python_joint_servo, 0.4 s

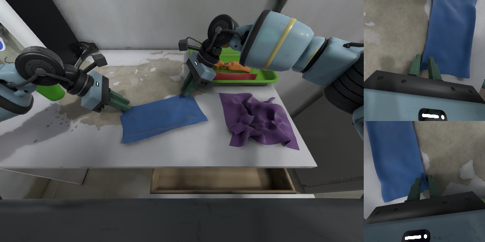R joints 126 21 -91 74 -65 71 -58, 591 -14 150, -15 48 -86, 96 29 -1, 20. L joints 107 60 -70 114 -85 65 -23, 523 194 149, 16 -53 -83, -96 -29 0, 20. Torso joints 239. Base. Head 0 57. Camera 234 0 496, 54 0 -84, 0 -100 0
right.servo_j([2.198, 0.363, -1.592, 1.290, -1.133, 1.245, -1.017])
right.gripper.move(0.020)
left.servo_j([1.870, 1.046, -1.220, 1.985, -1.482, 1.134, -0.409])
left.gripper.move(0.020)
torso.move(0.239)
base.move(0.000, 0.000, 0.000)
head.move(-0.002, 1.001)

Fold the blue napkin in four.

right.servo_j([2.187, 0.359, -1.599, 1.288, -1.144, 1.238, -1.018])
left.servo_j([1.856, 1.045, -1.226, 1.987, -1.500, 1.119, -0.403])
head.move(-0.004, 0.999)
